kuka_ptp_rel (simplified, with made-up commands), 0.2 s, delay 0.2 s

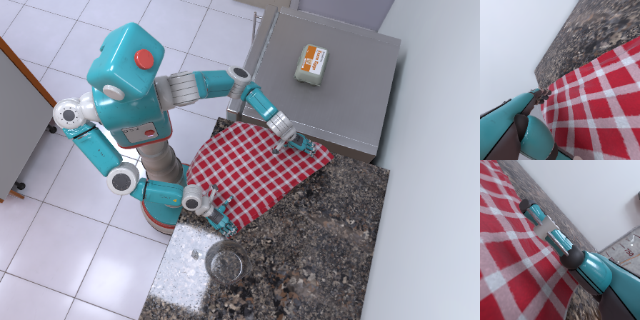R joints 59 -14 -87 52 21 -37 57, 373 186 910, 13 22 -97, 80 55 23, 49, tips 81 13 27, 14 70 82, 3 72 82, -8 71 80, -19 69 67. L joints -30 47 44 101 33 -70 40, 208 471 940, -1 -2 -100, -54 -84 2, 63, tips 10 24 69, 13 -87 70, 2 -88 70, -8 -88 68, -20 -83 54. Torso joints 440. Camera 614 129 2122, -34 12 -93, 27 96 3

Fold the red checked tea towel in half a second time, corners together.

R: PTP_REL {A1 0.12, A2 0.33, A3 0.32, A4 0.24, A5 0.25, A6 0.53, A7 -0.10}
R: GRIP(47.2)
L: PTP_REL {A1 -3.28, A2 -5.40, A3 0.74, A4 8.39, A5 -3.89, A6 -2.40, A7 3.26}
